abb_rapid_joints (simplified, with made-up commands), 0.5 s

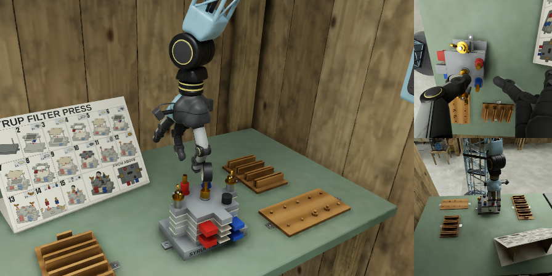R joints -33 63 7 92 -15 26 26, 607 436 1058, 0 0 -100, 91 41 -1, 47, tips 0 -38 176, 30 125 157, 0 32 178, -30 123 159. Torso joints 904. Base. Camera -208 553 1481, 90 -18 -40, -17 -98 6
MoveAbsJ [-33.2,63.2,7.4,91.8,-14.7,26.2,25.7], v10, fine, tool0;
g_MoveTo 46.9;
Set_thumb [0.0,-38.0,175.9];
Set_index [30.3,124.6,156.8];
Set_middle [0.0,32.2,177.6];
Set_ring [-30.3,122.5,159.0];
Set_torso [904.2];
Set_base [0.0,0.0,0.0];

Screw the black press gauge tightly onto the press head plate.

MoveAbsJ [-30.4,61.4,6.6,97.9,-15.5,21.7,23.8], v150, fine, tool0;
g_MoveTo 43.4;
Set_thumb [0.0,-34.0,175.5];
Set_index [30.3,124.6,156.7];
Set_middle [0.0,33.0,177.5];
Set_ring [-30.3,125.9,155.6];
Set_torso [905.4];
